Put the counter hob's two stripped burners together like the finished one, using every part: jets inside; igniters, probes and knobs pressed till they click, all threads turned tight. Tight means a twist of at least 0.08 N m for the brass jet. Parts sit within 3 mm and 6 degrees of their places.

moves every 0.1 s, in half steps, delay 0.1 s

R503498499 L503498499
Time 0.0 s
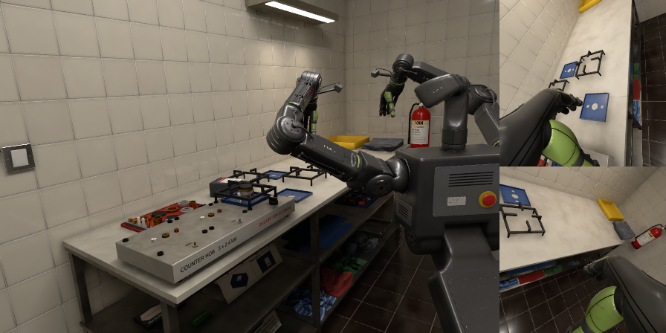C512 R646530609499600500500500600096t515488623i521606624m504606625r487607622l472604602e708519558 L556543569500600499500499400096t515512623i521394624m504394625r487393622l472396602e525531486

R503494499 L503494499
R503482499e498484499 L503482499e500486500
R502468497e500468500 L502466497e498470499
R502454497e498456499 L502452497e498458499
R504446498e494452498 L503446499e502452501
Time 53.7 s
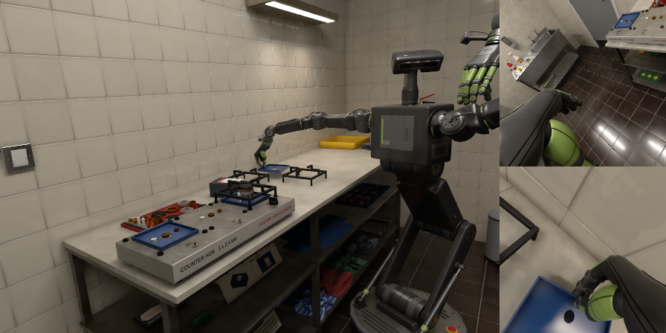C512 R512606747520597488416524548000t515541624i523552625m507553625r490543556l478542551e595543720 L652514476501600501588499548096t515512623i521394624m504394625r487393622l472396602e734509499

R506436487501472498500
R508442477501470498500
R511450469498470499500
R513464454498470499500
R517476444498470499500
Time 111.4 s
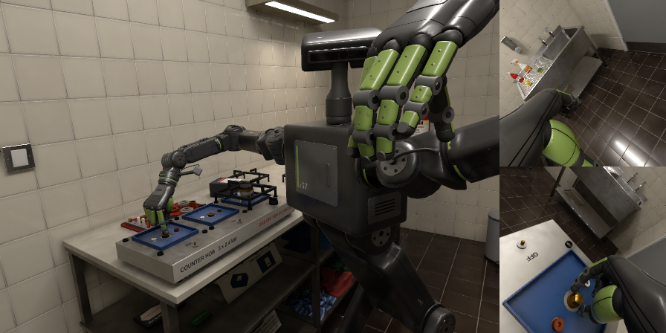C512 R427599492500600500462500408001t502535625i529557626m506545572r490541563l479540557e484542571 L539514327501600501588499548096t515512623i521394624m504394625r487393622l472396602e621509349

Rt508509499i495491498
Rt507504500i496495499
Rt508504499i497496498
Rt508504499i496496498
Rt509505499i496496498
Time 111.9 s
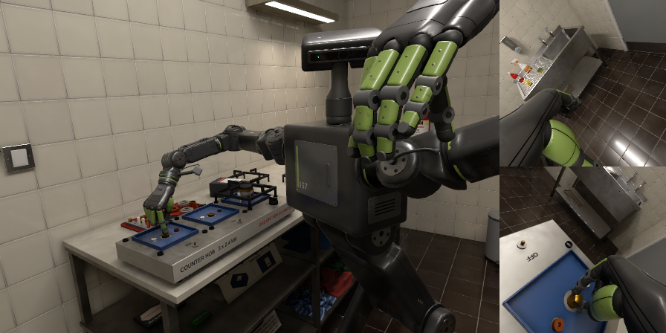C512 R427599492500600500462500408000t506537625i524555626m506545572r490541563l479540557e484542571 L539514327501600501588499548096t515512623i521394624m504394625r487393622l472396602e621509349

Rt509505498i495495497
Rt510506498
Ri496494497
Rt509508498
Ri498492498
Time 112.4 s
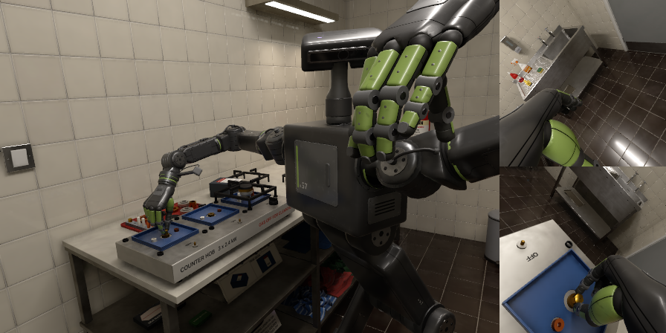C512 R427599492500600500462500408003t512534625i518559626m506545572r490541563l479540557e484542571 L539514327501600501588499548096t515512623i521394624m504394625r487393622l472396602e621509349

Rt503498500i498502500
Rt502495500i499504500
Rt500496500i501504500
Rt495498500i505502500
Rt490502500i510498500
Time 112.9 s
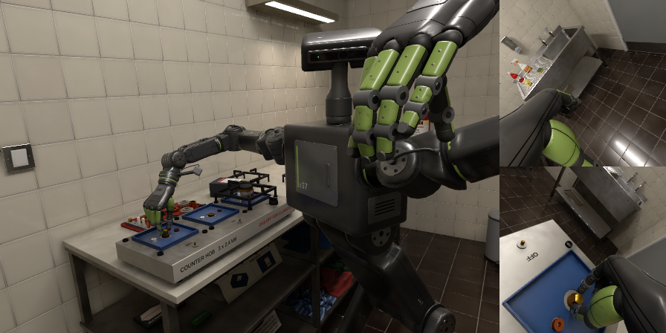C512 R427599492500600500462500408010t515529625i516563626m506545572r490541563l479540557e484542571 L539514327501600501588499547096t515512623i521394624m504394625r487393622l472396602e621509349

Rt488506500i512495500
Rt491507499i508493499
Rt498508499i502493499
Rt504508499i496492499
Rt508509499i495491498
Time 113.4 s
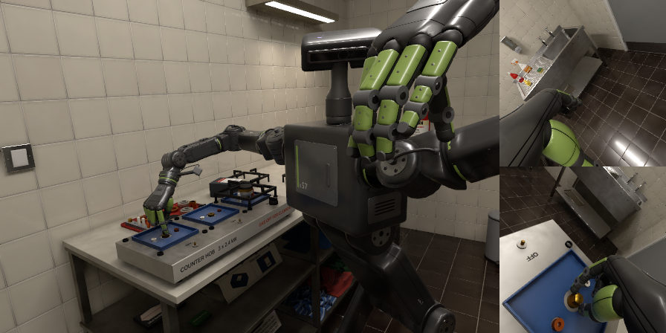C512 R427599492500600500462500408000t503537624i528556625m506545572r490541563l479540557e484542571 L539514327501600501588499548096t515512623i521394624m504394625r487393622l472396602e621509349

Rt508505500i496494499
Ri497496499
Rt508504499i496496498
hold
Rt509505498i495495497
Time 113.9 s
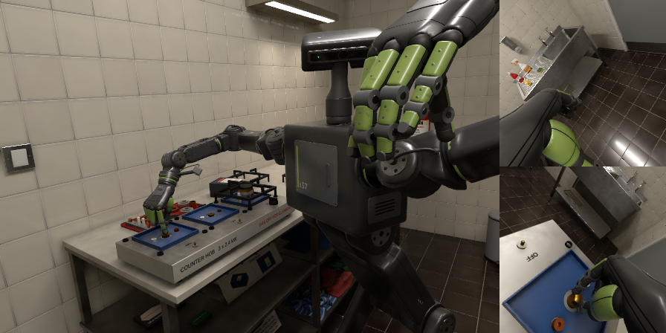C512 R427599492500600500462500408000t506537625i524556626m506545572r490541563l479540557e484542571 L539514327501600501588499548096t515512623i521394624m504394625r487393622l472396602e621509349

Rt509505498i495495497
Rt510506498i495494497
Rt509507498
Rt508508498i498492498
Rt504499500i498501500
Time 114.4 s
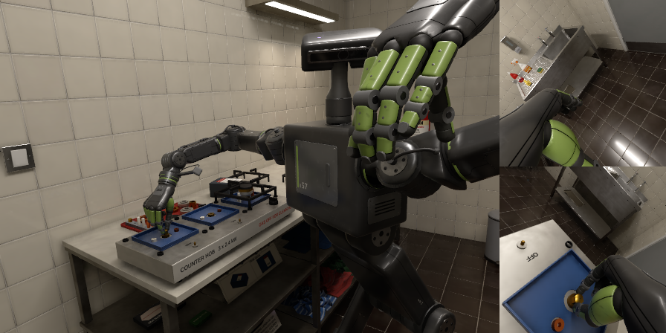C512 R427599492500600500462500408004t512533625i517559626m506545572r490541563l479540557e484542571 L539514327501600501588499548096t515512623i521394624m504394625r487393622l472396602e621509349

Rt503497500i499503500
Rt502496500i500504500
R502500501t497497500i503503500
Rt492500500i508500500
Rt487504500i511496500
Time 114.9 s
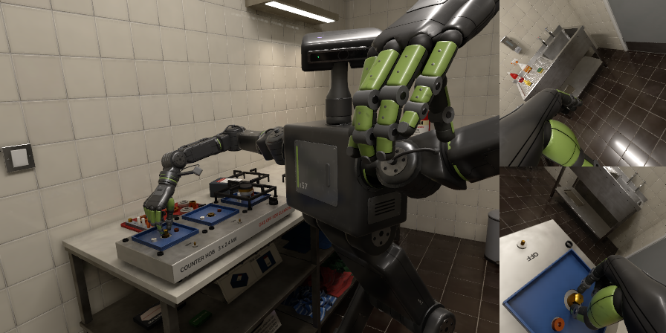C512 R428599492500600500462500408010t512529625i519563626m506545572r490541563l479540557e484542571 L539514327501600501588499547096t515512623i521394624m504394625r487393622l472396602e621509349

Rt489507500i511494500
Rt495507499i505493499
Rt503508499i499492499
Rt507509499i494491498
Rt508505500
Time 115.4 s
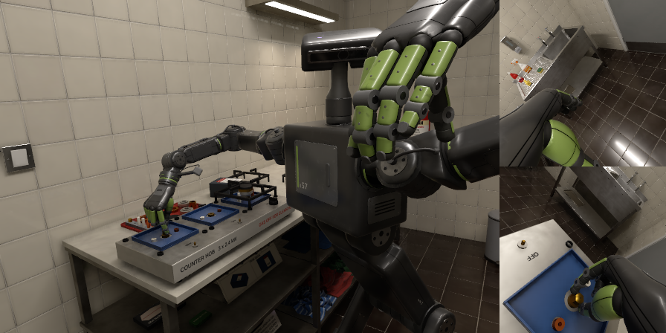C512 R428599492500600500462500408000t504538625i527554626m506545572r490541563l479540557e484542571 L539514327501600501588499547096t515512623i521394624m504394625r487393622l472396602e621509349

hold
Rt508504499i497496498
Ri496496498
Rt509505498
Rt509505498i496495497
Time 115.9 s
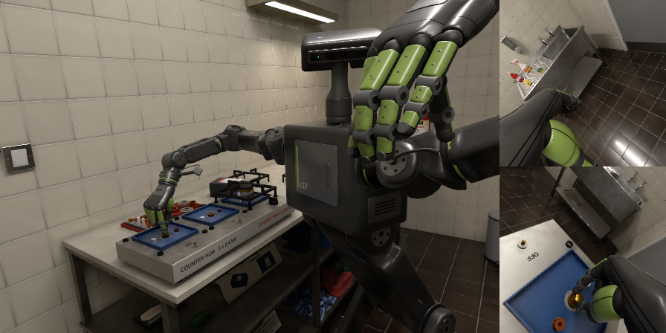C512 R428599492500600500462500408000t507536625i523557626m506545572r490541563l479540557e484542571 L539514327501600501588499548096t515512623i521394624m504394625r487393622l472396602e621509349

Rt509506498i495494497
Rt509507498
Rt508508498i497492498
Rt505500500i498500500
Rt503497500i498502500
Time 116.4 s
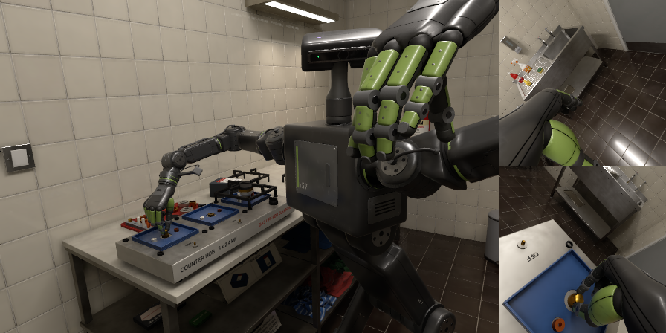C512 R428599492500600500462500408004t513533625i516560626m506545572r490541563l479540557e484542571 L539514327501600501588499548096t515512623i521394624m504394625r487393622l472396602e621509349

Rt502495499i499504499
Rt499496499i501503499
Rt493499500i506501500
Rt489503500i511498500
Rt488506500i512494500
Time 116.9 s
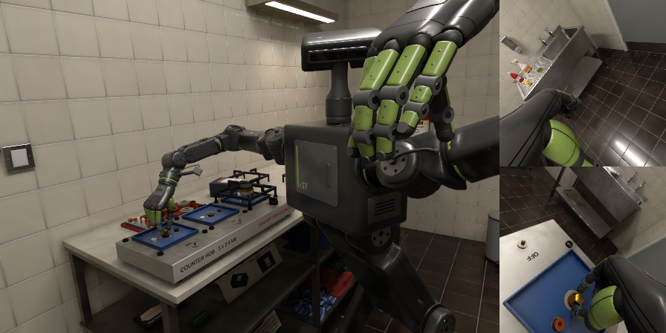C512 R428599492500600500462500408009t509530625i522563626m506545572r490541563l479540557e484542571 L539514327501600501588499547096t515512623i521394624m504394625r487393622l472396602e621509349

Rt492507500i507493500
Rt500508500i501493499
Rt506509499i496492498
Rt508509499i495491498
Rt507505500i496495499
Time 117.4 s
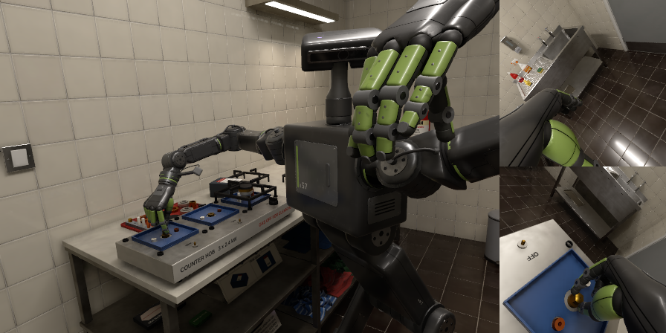C512 R427599492500600500462500408000t505539624i526554625m506545572r490541563l479540557e484542571 L539514327501600501588499547096t515512623i521394624m504394625r487393622l472396602e621509349

Rt507504500
Rt508504499i496496498
Rt509504499i496496498
Rt509505498i495496497
Rt510506498i496495497
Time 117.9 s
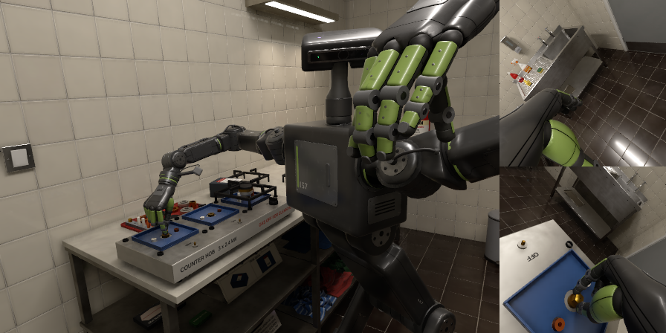C512 R428599492500600500462500408001t508535625i522557626m506545572r490541563l479540557e484542571 L539514327501600501588499548096t515512623i521394624m504394625r487393622l472396602e621509349

Ri496494498
Rt509508498i497493498
hold
Rt504498500i498501500
Rt503495500i499504500
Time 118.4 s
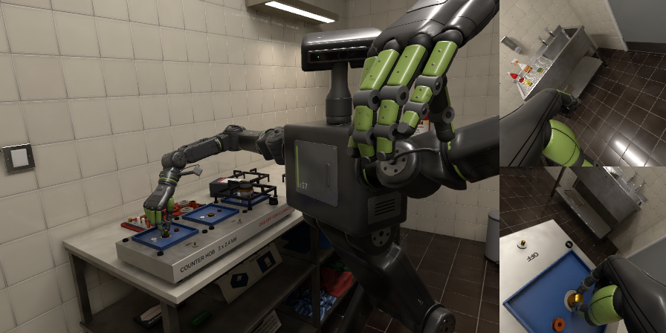C512 R427599492500600500462500408004t514533625i516560626m506545572r490541563l479540557e484542571 L539514327501600501588499548096t515512623i521394624m504394625r487393622l472396602e621509349

Rt501495499
Rt496497499i504502499
Rt490501500i508499500
Rt487505500i511496500
Rt490507500i510494500
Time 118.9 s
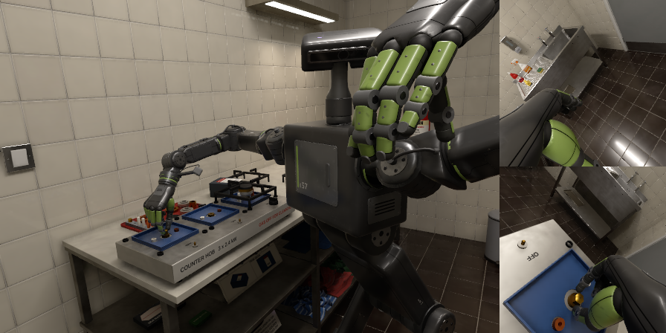C512 R428599492500600500462500408009t509530625i522563626m506545572r490541563l479540557e484542571 L539514327501600501588499547096t515512623i521394624m504394625r487393622l472396602e621509349

Rt497508500i504493499
Rt504509500i498492499
Rt507509499i494491498
Rt508505500
Ri497495498
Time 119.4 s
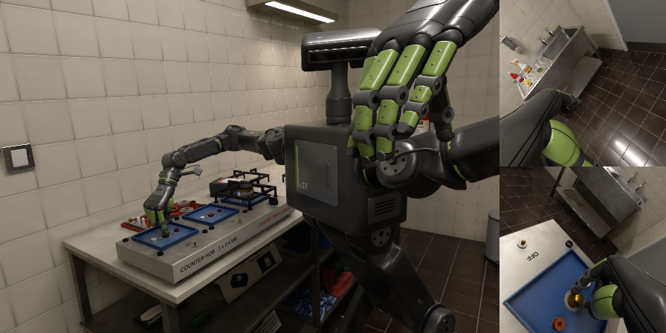C512 R428599492500600500462500408000t505538625i525554626m506545572r490541563l479540557e484542571 L539514327501600501588499547096t515512623i521394624m504394625r487393622l472396602e621509349

Rt508504499i497496498
Rt508504499i496496498
Rt509505498i495496498
Rt509505498
Rt509506497i496494497
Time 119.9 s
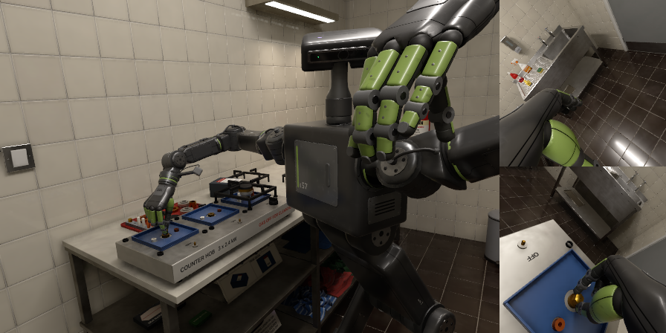C512 R428599492500600500462500408001t509535625i521558626m506545572r490541563l479540557e484542571 L539514327501600501588499548096t515512623i521394624m504394625r487393622l472396602e621509349

Rt509507497i496493497
hold
Rt504500500i498500500
Rt502497500i499503500
Rt501496500i499504500
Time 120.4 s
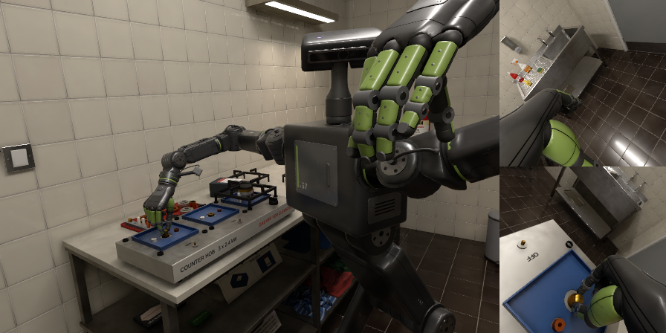C512 R428599492500600500462500408006t515532625i516561626m506545572r490541563l479540557e484542571 L539514327501600501588499548096t515512623i521394624m504394625r487393622l472396602e621509349

Rt498497500i502503500
Rt493499500i507500500
Rt488503500i511497500
Rt488506500i511494500
Rt494507500i506493499
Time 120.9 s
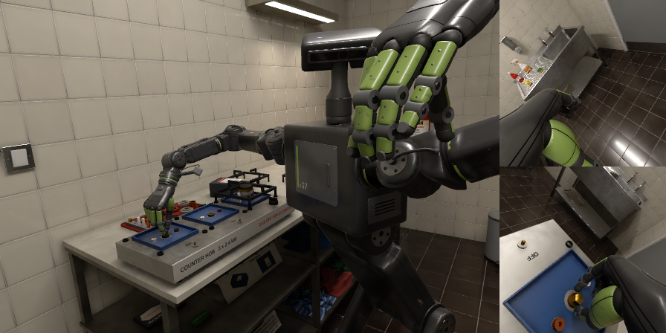C512 R428599492500600500462500408006t504532625i526561626m506545572r490541563l479540557e484542571 L539514327501600501588499547096t515512623i521394624m504394625r487393622l472396602e621509349

Rt501508500i500493499
Rt507509499i496491498
Rt508508499i495492498
Rt507505500i496495499
Rt507504499i496496498
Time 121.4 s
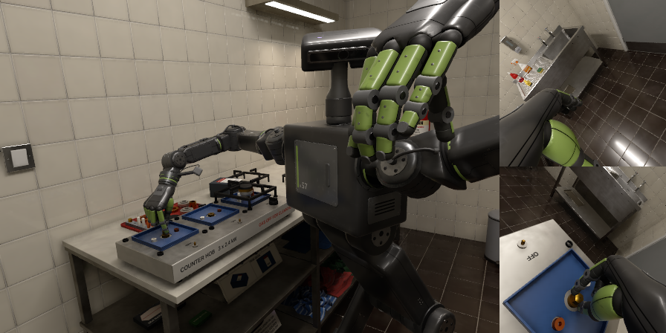C512 R427599492500600500462500408000t505538625i526554626m506545572r490541563l479540557e484542571 L539514327501600501588499547096t515512623i521394624m504394625r487393622l472396602e621509349

Rt508504499i496496498
Rt509504498
Rt510505498i496495497
Ri495495497
Rt509507498
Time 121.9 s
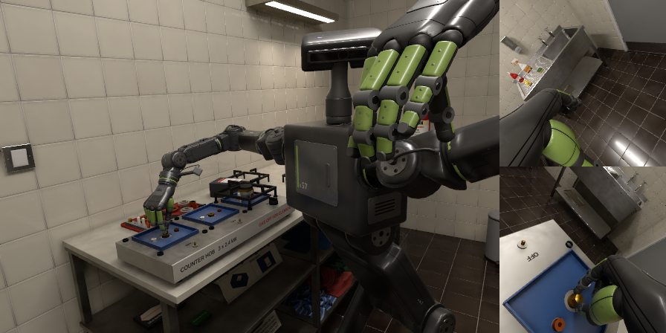C512 R428599492500600500462500408001t509535624i521558626m506545572r490541563l479540557e484542571 L539514327501600501588499548096t515512623i521394624m504394625r487393622l472396602e621509349

Rt508508498i497493498
hold
Rt503498500i498501500
Rt503495500i499504500
Rt500495500i500504500
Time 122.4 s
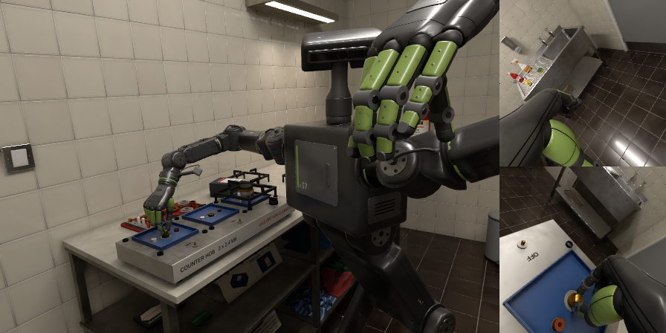C512 R428599492500600500462500408007t515532625i516562626m506545572r490541563l479540557e484542571 L539514327501600501588499548096t515512623i521394624m504394625r487393622l472396602e621509349

Rt495498500i505502500
R500500500t490502500i510498500
Rt488506500i512494500
Rt491507500i508493500
Rt498507500i502493499
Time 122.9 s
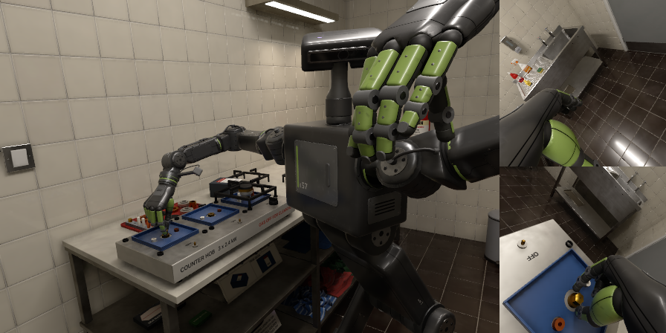C512 R427600492500600500462500408003t503534625i528559626m506545572r490541563l479540557e484542571 L539514327501600501588499547096t515512623i521394624m504394625r487393622l472396602e621509349

Rt504508499i496492498
Rt508509499i495491498
Rt508505499i496495498
hold
Rt508504499i497496498
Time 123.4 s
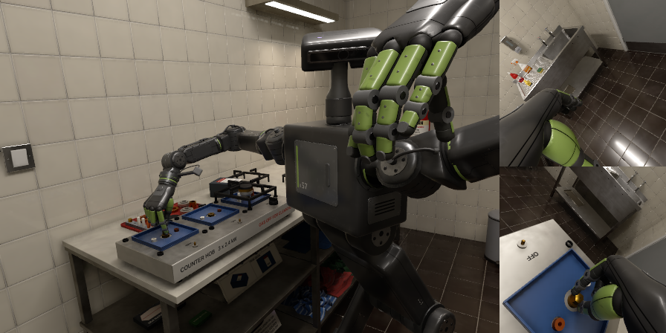C512 R427600492500600500462500408000t506538625i525555626m506545572r490541563l479540557e484542571 L539514327501600501588499548096t515512623i521394624m504394625r487393622l472396602e621509349

Ri496496498
Rt509505499i495496498
Rt509506498i495495498
Rt510506498i496494498
Ri496493497
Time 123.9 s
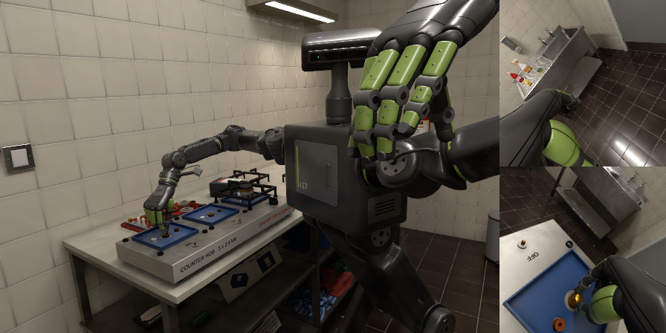C512 R428600492500600500462500408002t510534625i520558626m506545572r490541563l479540557e484542571 L539514327501600501588499548096t515512623i521394624m504394625r487393622l472396602e621509349

Rt508508497
Rt504499500i498501500
Rt502497500i499504500
Rt501496500i500504500
Rt497497500i503503500
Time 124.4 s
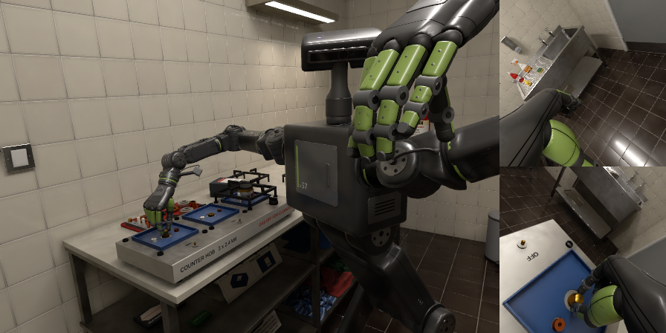C512 R427600492500600500462500408008t516531625i515563626m506545572r490541563l479540557e484542571 L539514327501600501588499548096t515512623i521394624m504394625r487393622l472396602e621509349

Rt492500500i508500500
Rt488504500i512496500
Rt489507500i511494500
Rt495507499i505493499
Rt502508499i498492498
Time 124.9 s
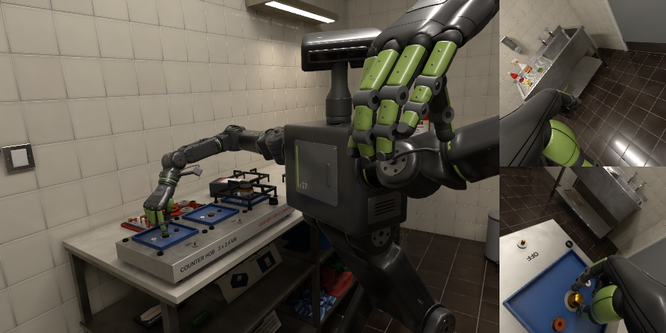C512 R427600492500600500462500408001t502535625i529558626m506545572r490541563l479540557e484542571 L539514327501600501588499547096t515512623i521394624m504394625r487393622l472396602e621509349

Rt507509499i494491498
Rt508505500
hold
Rt508504499i497496498
Rt508504499i496496498
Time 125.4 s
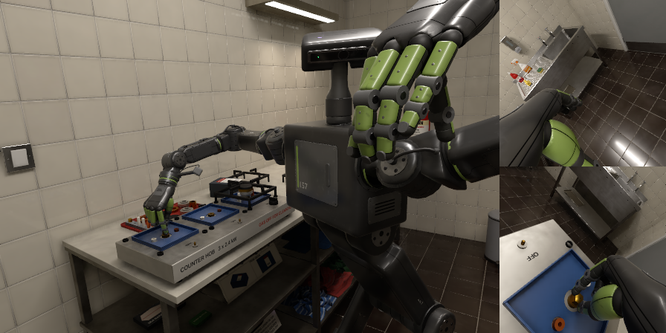C512 R427599492500600500462500408000t505537625i525555626m506545572r490541563l479540557e484542571 L539514327501600501588499548096t515512623i521394624m504394625r487393622l472396602e621509349

Rt509505499i496496498
Rt509505498i495495498
Rt510506498
Ri496494497
Rt508508497i497493497
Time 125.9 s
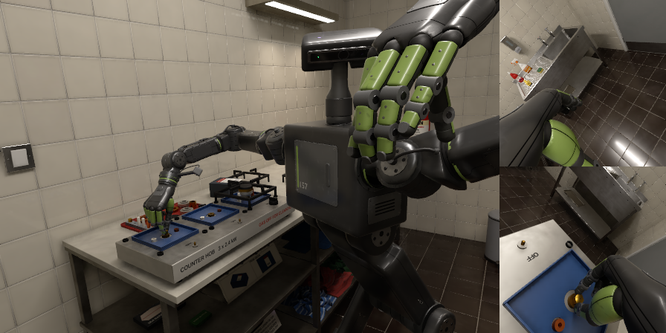C512 R427600492500600500462500408003t510534625i519558626m506545572r490541563l479540557e484542571 L539514327501600501588499548096t515512623i521394624m504394625r487393622l472396602e621509349

Rt505500500i497501500
Rt503498500i498502500
Rt502496500i499504500
Rt499496500i501503500
Rt494498500i506501500
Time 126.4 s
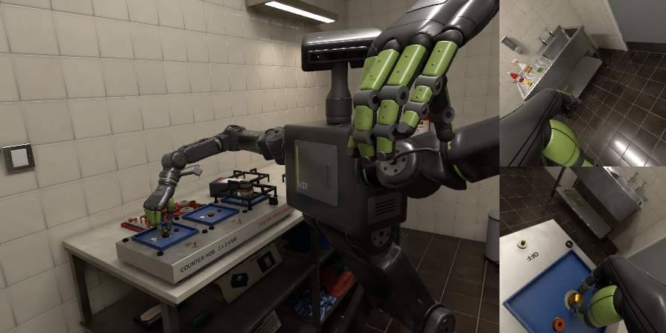C512 R428600492500600500462500408009t515530625i515563626m506545572r490541563l479540557e484542571 L539514327501600501588499548096t515512623i521394624m504394625r487393622l472396602e621509349

Rt489503500i511498500
Rt488506500i512494500
Rt492507499i507493499
Rt500508499i501493499
Rt506509499i496492498
